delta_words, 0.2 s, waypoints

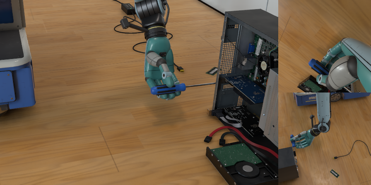R 89 480 922, 36 18 -92, -14 98 14, 18, tips 18 38 148, 25 75 149, 4 74 149, -14 71 145, -33 71 130. Camera 573, 1 47 88, 100 -3 0

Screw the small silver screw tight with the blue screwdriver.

R right 2 up 1 away 1 close 16t499513496i500493498m500495498r500499500l500500500
